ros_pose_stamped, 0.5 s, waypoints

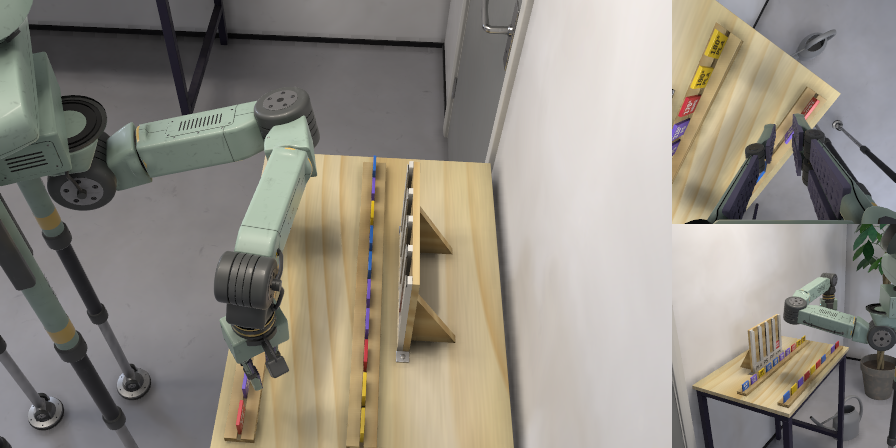R 425 -405 143, 0 0 -100, -98 -19 0, 20. Base. Camera 368 -939 1156, 20 59 -78, 95 -32 0
pose: {position: {x: 0.4246, y: -0.4051, z: 0.1427}, orientation: {x: -0.770, y: 0.638, z: 0.001, w: 0.001}}
gripper: {position: 0.0200}
base: {forward: 0.0000, left: 0.0000, turn_left: 0.000}

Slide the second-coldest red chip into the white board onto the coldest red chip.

pose: {position: {x: 0.3725, y: -0.4187, z: 0.0853}, orientation: {x: -0.554, y: 0.832, z: -0.001, w: 0.001}}
base: {forward: 0.0002, left: 0.0001, turn_left: 0.000}
